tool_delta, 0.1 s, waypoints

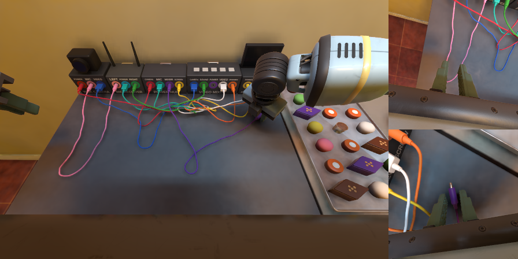R 223 415 347, 25 94 22, 66 0 -75, 24. L -355 244 223, 0 94 35, 100 0 1, 19. Base. Head 0 55. Camera 430, 0 82 57, 100 0 0

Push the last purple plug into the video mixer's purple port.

R500500500501501499476 L500501499 E500500
